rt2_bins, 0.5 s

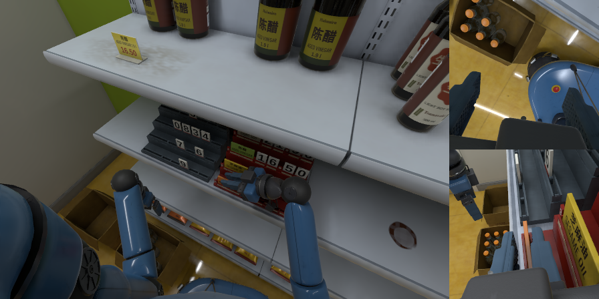R 440 82 980, 25 85 -47, 97 -25 5, 19. L 349 386 786, 0 0 -100, 7 -100 0, 94. Base. Head 13 51. Camera 105 17 1556, 62 14 -77, 22 -98 0

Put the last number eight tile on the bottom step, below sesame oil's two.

0 154 167 164 126 131 128 204 128 128 128 128 128 128 0 128 128 128 128 128
